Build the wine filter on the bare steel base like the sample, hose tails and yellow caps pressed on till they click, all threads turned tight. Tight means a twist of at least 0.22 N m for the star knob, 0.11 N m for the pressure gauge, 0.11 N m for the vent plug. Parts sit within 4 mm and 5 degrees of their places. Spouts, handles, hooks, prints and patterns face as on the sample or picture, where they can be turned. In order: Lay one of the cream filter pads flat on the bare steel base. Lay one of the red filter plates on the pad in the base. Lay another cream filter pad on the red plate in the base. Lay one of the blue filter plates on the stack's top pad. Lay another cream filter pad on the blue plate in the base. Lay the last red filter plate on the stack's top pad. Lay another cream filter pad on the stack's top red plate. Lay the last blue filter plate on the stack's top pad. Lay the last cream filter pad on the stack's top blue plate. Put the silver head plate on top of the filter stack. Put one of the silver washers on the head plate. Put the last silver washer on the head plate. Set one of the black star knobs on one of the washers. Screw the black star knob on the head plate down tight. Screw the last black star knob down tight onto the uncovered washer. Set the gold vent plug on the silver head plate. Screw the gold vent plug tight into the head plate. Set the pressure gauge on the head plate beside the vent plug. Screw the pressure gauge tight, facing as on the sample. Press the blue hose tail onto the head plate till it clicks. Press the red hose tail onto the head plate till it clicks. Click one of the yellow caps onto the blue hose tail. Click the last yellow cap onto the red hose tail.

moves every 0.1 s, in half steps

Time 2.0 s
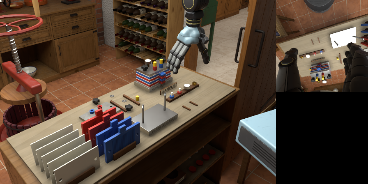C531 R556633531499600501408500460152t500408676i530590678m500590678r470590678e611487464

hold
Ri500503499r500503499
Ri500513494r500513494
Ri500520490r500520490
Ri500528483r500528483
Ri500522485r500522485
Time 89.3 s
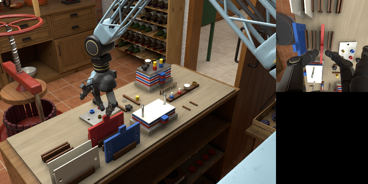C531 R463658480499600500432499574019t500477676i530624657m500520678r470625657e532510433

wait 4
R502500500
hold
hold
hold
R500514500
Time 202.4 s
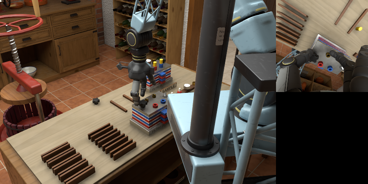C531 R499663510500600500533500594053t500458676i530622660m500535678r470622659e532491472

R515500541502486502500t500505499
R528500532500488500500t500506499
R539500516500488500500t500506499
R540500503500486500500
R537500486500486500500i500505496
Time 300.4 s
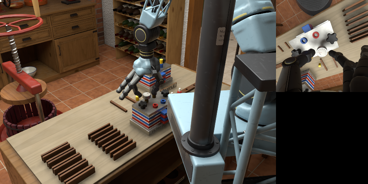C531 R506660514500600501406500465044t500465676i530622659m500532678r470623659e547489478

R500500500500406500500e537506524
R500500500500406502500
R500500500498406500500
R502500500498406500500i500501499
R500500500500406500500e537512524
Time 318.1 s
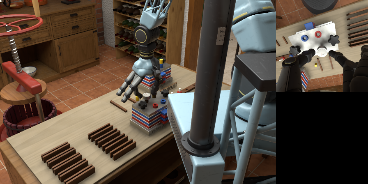C531 R506660514500600501413500451043t500466676i530622659m500532678r470623659e548490479

R500500500500398500500i500502498r500502498
R502500500500398502500r500504496
R502500500500404502500
R500500502500440500500
R498500500r500503497
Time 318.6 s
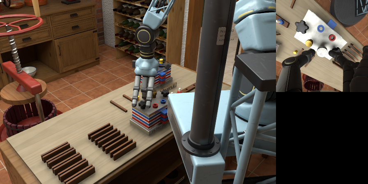C531 R507660515500600501477501403043t500466676i530624657m500532678r470622660e559493486

hold
hold
hold
Rr500503497
R500502500500500500500t500503500m500497500r500504496
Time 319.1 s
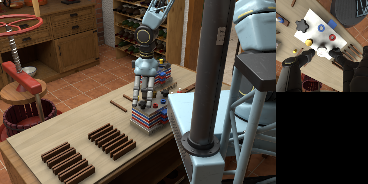C531 R506661514500600501480501402043t500466676i530624657m500532678r470620661e559493486

R502502500500498500500t500505500m500495500
R502504500
R500504500t500502499i500500501m500497499
R500504500t500506498i500497503m500491497r500502498
R500502500500502500500t500511497i500493506m500483495r500498501
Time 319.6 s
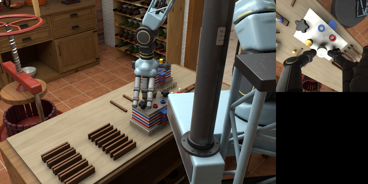C531 R507662515500600501481501402034t500470675i530624657m500527677r470620661e559493487

R500502500500524500500t500513496i500493506m500479493r500495504
R500502500500562500500i500492506r500494504
R500502500500590500500t500513496i500492506m500480493r500496503
R500500500500598500500i500492506r500497502
R500500500500598500500i500492505
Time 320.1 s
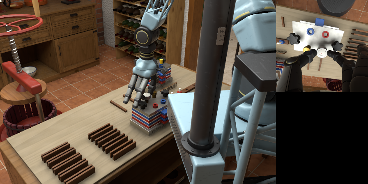C531 R507662514500600500429500430031t500472675i530613667m500526677r470608670e552491483

R500500500500598500500i500492505
R500500500500596500500i500492505r500502499
R500502500500596500500i500492505
R500502500500598500500i500492504
R500500500500598498500e452498469
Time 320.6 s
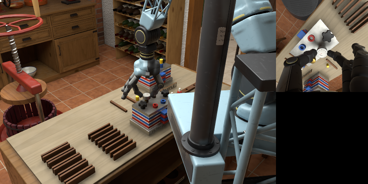C531 R506662514499600500400499506031t500472675i530602673m500526677r470608671e542490476

R500500500500574498500
R500500500500534500500i500496501
hold
R500500500500500500500
hold
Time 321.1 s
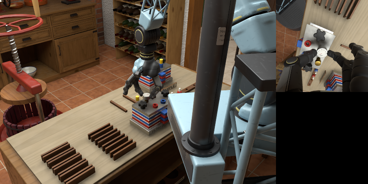C531 R506662515499600500412499548031t500472675i530594676m500526677r470608670e537489473

hold
R500500500500498500500t500506498m500490497
R500498500t500499500m500499500
R500494500500498500500m500501500
R502492500500492500500
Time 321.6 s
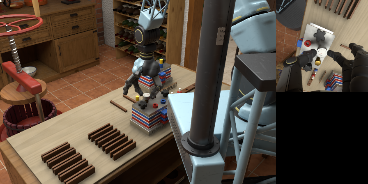C531 R506661515499600500412499547034t500470675i530594676m500527677r470608670e537489473

R502494500500458500500t500500499m500501500
R500498500500422500500t500499500i500502499m500501500r500501499
R502500500500406500500t500497500m500503500
R502500500500404500500m500502500
R500500500500402500500i500508497m500502500r500504497
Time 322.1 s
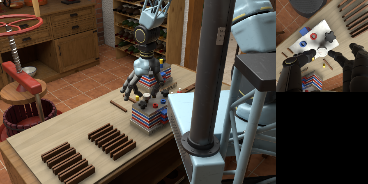C531 R507661514500600500402500482038t500468675i530595675m500530677r470609669e545489477

R500500500500402500500t500498500i500518490r500510493
R500500500500404500500t500498501i500517490m500502501r500512491
R500500500500404502500t500498501i500516489r500510492
R500500500498402502500i500512492r500506494e540510527
R502500502500410500500i500509494r500504496
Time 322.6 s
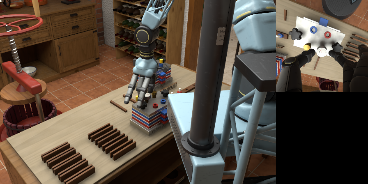C531 R507661514500600500457500410043t500466676i530618662m500532678r470620661e556492484

R500500500500444500500i500506495r500505496
Ri500503497r500505496
Ri500502498r500505496
Ri500505496
Rt500502500i500504496m500498500
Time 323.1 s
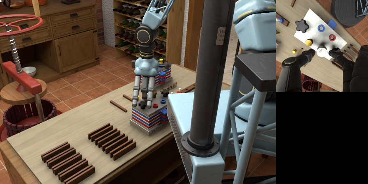C531 R507661514500600500480500402043t500466676i530621660m500532678r470624658e558492486

R500502500500500500500t500505500i500503497m500494500
R500504500500498500500
R500506500t500505500m500494500
R500504500t500505500m500498500
R500504500500502500500t500504499i500499501m500493498r500499501
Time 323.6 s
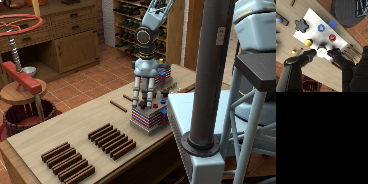C531 R507662514500600500481500402034t500470676i530625657m500527679r470625657e558493487

R500504500500508500500t500512496i500494505m500479493r500495504
R500504500500542500500t500520492i500493506m500467486r500493506
R500502500500580500500t500523491i500492506m500464484r500493506
R500502500500596500500i500492506m500463484r500492506
R500502500500598500500i500492506m500464484r500492506
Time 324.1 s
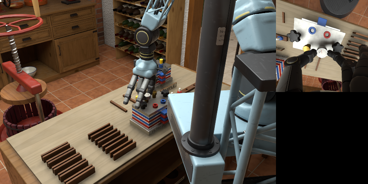C531 R506662515499600500436500423030t500472675i530616664m500525678r470617664e552492483

R500502500500598500500i500492505r500492506
R500502500500600498500i500492505r500492505
R500502500500600498500i500492505r500492505
R500502500500594500500i500492505r500493504
R500502500500576500500i500492505r500493504
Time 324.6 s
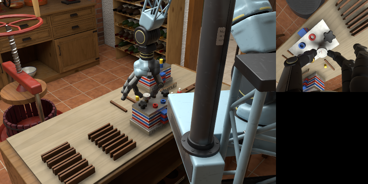C531 R506662515499600500400499505030t500472675i530604672m500525678r470605671e542490477

R500502498500558500500i500492504r500494503
R500502498500550498500
R500502500500546498500r500496502
R500502500500528500500i500497501r500496502
hold
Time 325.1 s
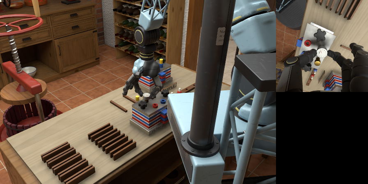C531 R506662515499600500411499546030t500472675i530596676m500525678r470598675e537490473

hold
hold
hold
R502500500500504500500t500512497m500481494
Rt500499500m500499500
R500502500m500501500
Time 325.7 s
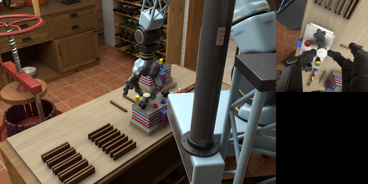C531 R506662515499600500412499547033t500470676i530594676m500527678r470596676e537490473

hold
Rt500499500
R500498500500502500500m500500499
R502484500t500495500i500502499m500504500r500502499
R504468502500498500500t500494500i500515492m500507500r500515492
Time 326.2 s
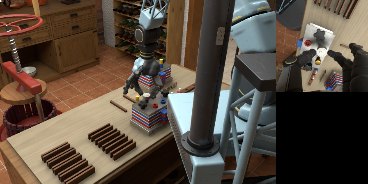C531 R506661515499600500412499548037t500468676i530594676m500529678r470596676e537489473

R513454517502496500500i500517491m500506500r500517490
R528454536502494500500t500498500i500517490m500503500r500516490
R542476559500492502500i500515490r500513491
R553502574500492502500i500513490r500512490
R559514582500494502500i500510492r500509492
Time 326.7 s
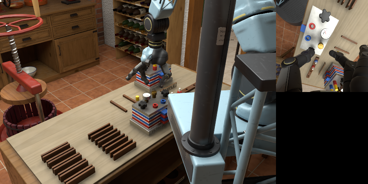C531 R517654529498600501409498542047t500464676i530620661m500534678r470620661e548486474

R559518580500494502500
R559518580502494502500
R561518580502494502500
R559518580502494504500i500501499
R557524578502494504500r500501500
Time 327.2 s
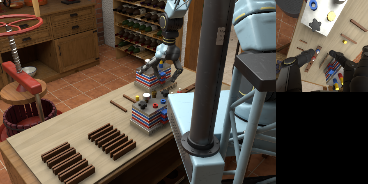C531 R533659550495600501407495537047t500464676i530624657m500534678r470624657e561494488

R554542570502492502500
R542560559502492502500
R527572542504492502500
R519574523504494502500
R509560509502496502500
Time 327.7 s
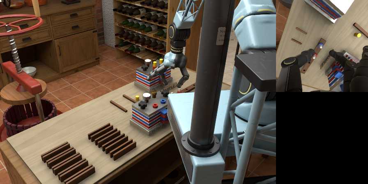C531 R542676562493600502405493531047t500464676i530625657m500534678r470625657e570509503

R502542502
R498520498
R498506498
hold
hold
hold
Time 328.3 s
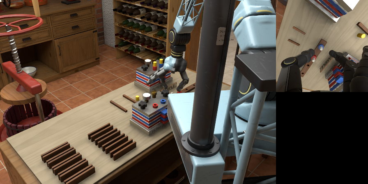C531 R542680562493600503405493530047t500464676i530625657m500534678r470625657e570513506

hold
R502512500t500503500m500497500
R504526502t500507500m500493500
R502532502t500510500m500490500
R500532500t500504499i500499501m500495499
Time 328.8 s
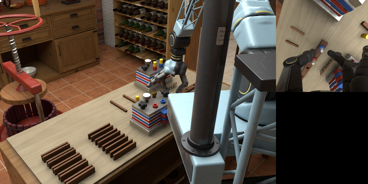C531 R543685563493600502405493530033t500471676i530625657m500527678r470625657e569516508

R500526500t500516495i500495504m500476492r500497503
R500518500t500501500i500501500m500499500r500499500
R500508500t500500501i500501499m500502501r500500499
Rt500511498i500498502m500487496r500498501
Rt500498502i500501499m500502502r500502499
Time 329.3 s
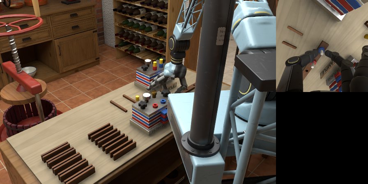C531 R542689563493600503405493530012t500479674i530623659m500514675r470623658e569519510

Rt500503500i500501500m500496500r500501500
Rt500495502i500502498m500511504r500502499
Rm500507502
Rt500500501m500501502
Rt500504500m500495500
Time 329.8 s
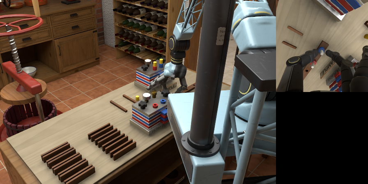C531 R543689563493600503405493530021t500476676i530624657m500521679r470624658e569519510

Rt500505500
Rt500505500m500494500
Rt500505500m500495500
Rt500505500
Rt500506498i500498502m500490496r500499500
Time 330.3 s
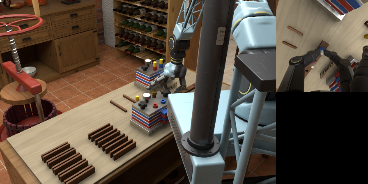C531 R543689563493600503405493530009t500483676i530624657m500515679r470624658e569519510

Rt500514494i500495505m500478489r500497503
Rt500518491i500493506m500471484r500493506
R500490500t500515493i500492506m500475488r500492506
R500476500t500516493i500492506m500474488r500491507e499482488
R502458500t500517492i500492506m500472486r500493505e499468480
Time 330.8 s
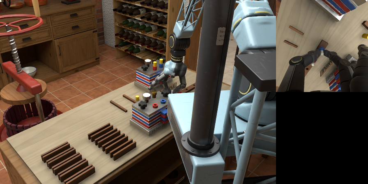C531 R543685563493600503405493530006t500484675i530614665m500513678r470613667e569517508

R500442496500502500500i500492505r500493504
R495424488500510500500i500492505r500496502
R492416471500516500500t500517493i500492505m500473487r500495503
R485418453500520500500i500492505r500493504
R480428437500522500500t500516493i500492505r500492504
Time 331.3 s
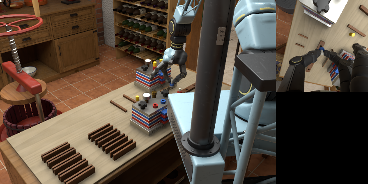C531 R540665555493600504410492542006t500484675i530602673m500513678r470603673e567501496

R475438424498522500500
R475444418498520500500i500497501m500474487r500496502
R473446418498520500500r500495502
R473448418498520500500
R473448418498520500500i500498501
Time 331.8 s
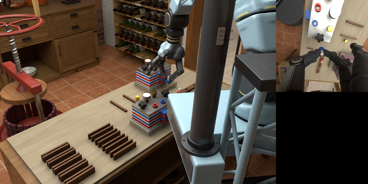C531 R533649533493600505420491559006t500484675i530598675m500513678r470595676e561484476

R473450418498520500500
R473464416498522500500
R475486418498526498500
R480524439498526498500
R486556465500524500500
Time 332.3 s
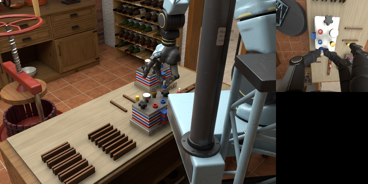C531 R526647513495600507435492576006t500484675i530596676m500513678r470595676e554476460

R495560486498518500500
R500542496498510500500
R500520498
hold
hold
hold
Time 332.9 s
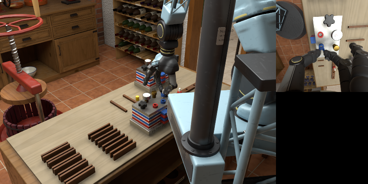C531 R526655512495600506440492580006t500484675i530596676m500513678r470595676e548481466

hold
R500512500500500502500
R500524500
R502524502500500502500
R500518502
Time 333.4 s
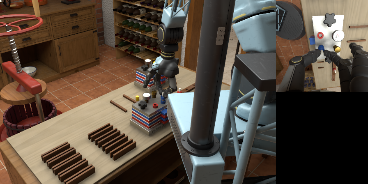C531 R526659512494600506441492580006t500484675i530596676m500513678r470595676e549483470

R500516498
R500516500
R500516500
R500516500
R500520500
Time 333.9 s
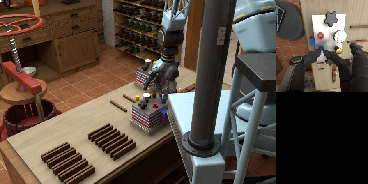C531 R526662512494600506441491580005t500485675i530596676m500513677r470595676e548485473

R500526500500500500500t500517492i500499500m500471486
R500530498t500520491m500468484
R500532500t500520491m500466482
hold
Rt500520491m500465482
hold
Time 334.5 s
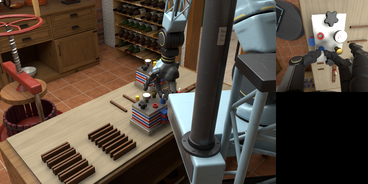C531 R526663512493599508441490580005t500486674i530594676m500514676r470595676e548486474

hold
R500522500t500516494i500499500m500472487r500499500
R500512500t500511497m500479493
R500504500t500507498m500484495
R500498500t500505499m500487496
R500494500t500504499m500490497
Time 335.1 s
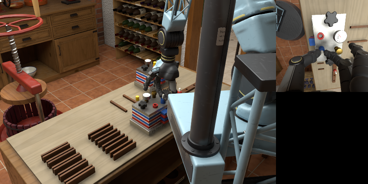C531 R526662512494600507441491580007t500484675i530593676m500514678r470593676e548485473

R500492500t500504499i500502500m500492497r500502500
Rt500504499i500504498m500493498r500504499
Rt500503499i500507497m500494498r500507497
R500496500i500509496r500508496
Rt500503499i500510495m500495498r500509495
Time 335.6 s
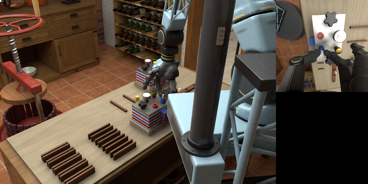C531 R526662512494600506441491580008t500483676i530600674m500515678r470600674e548485473

Ri500508495r500509495
Rt500502499i500507496r500508495
Ri500504498m500497499r500504498
Rt500501500i500499501m500499500r500498501
Rt500500499i500495503m500501500r500495503
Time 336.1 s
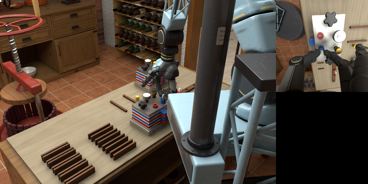C531 R526661512494600506441491580009t500482676i530610669m500515679r470609669e548485472

Rt500499500
R500496500500502500500m500501500
R500482500500500500500t500499500m500501500
R502466502500496500500t500496500m500503500
R513460523500488500500t500493500i500506496m500507500r500506496
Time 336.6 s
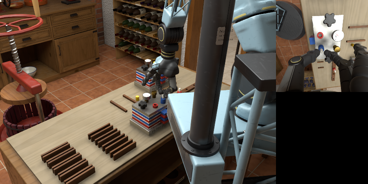C531 R526659513494600506440491580012t500481676i530605671m500516679r470605671e550482469

R523466546500480500500t500495500i500512492m500506499r500513492
R534488572500476500500i500515490r500515490
R539512587500474500500i500512491r500512491e537528552
R542526593500474500500t500499500i500507494r500507494
R542528593500474500500i500504496
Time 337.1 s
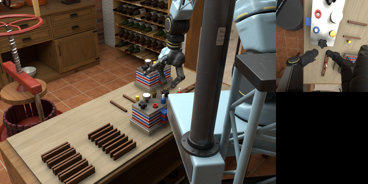C531 R535656532493600505424492564023t500476676i530621661m500523678r470620661e560485478

R542528593500476500500i500504496r500505496
R542528593502476500500i500505496
R540528591502474500500r500502498
R542528591502476500500
R542532589502476500500i500501499
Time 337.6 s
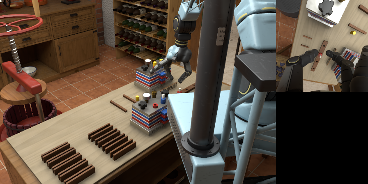C531 R546663557493600503411492544024t500475676i530625657m500523678r470624657e573499495

R541540585502474500500
R532554572502472500500
R525562556502474500500
R514556531502480500500
R505540510502488500500
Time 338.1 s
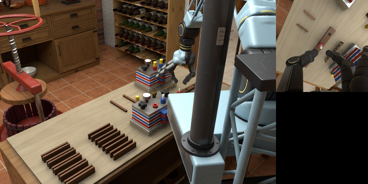C531 R554676573492600501403492523024t500475676i530625657m500523678r470624657e582516508

R500520500
hold
hold
hold
hold
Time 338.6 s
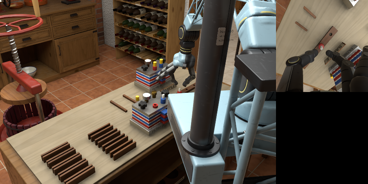C531 R555680574492600502402492520024t500475676i530625657m500523678r470624657e582517509

R500512500
R500526498
R500534500502500498500
R498532500
R498524498
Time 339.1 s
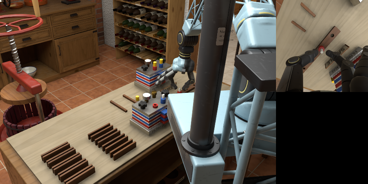C531 R554687574493600503402493520024t500475676i530625657m500523678r470624657e581522512

R502518500
hold
R500502500
hold
hold
Rt500502500m500499500
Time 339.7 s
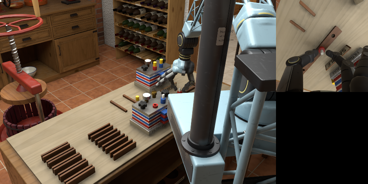C531 R554689574493600503402493520024t500475676i530625657m500523678r470624657e580523513

Rt500505500m500495500
hold
Rt500505500m500495500
Rt500505500m500495500
Rt500505500m500495500
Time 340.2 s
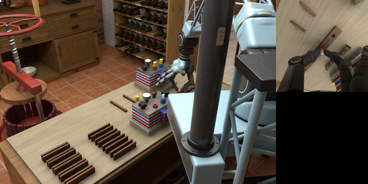C531 R554689574493600503402493520013t500481676i530625657m500517678r470624657e580523513

Rt500501500m500499500
Rt500507497i500497502m500490496r500498502
Rt500515493i500494505m500477489r500493506
Rt500522489i500493506m500468482
R500498500i500492506m500468483r500492506
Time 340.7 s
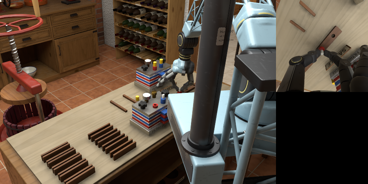C531 R554689574493600503402493520005t500485675i530619662m500513677r470619662e580523513

R500490500t500521490i500492506m500468483r500492506
R500478500i500492506r500492506
R500458500i500492505r500492505
R498440498i500492505r500492505
R493424484498502500500i500492505r500492505
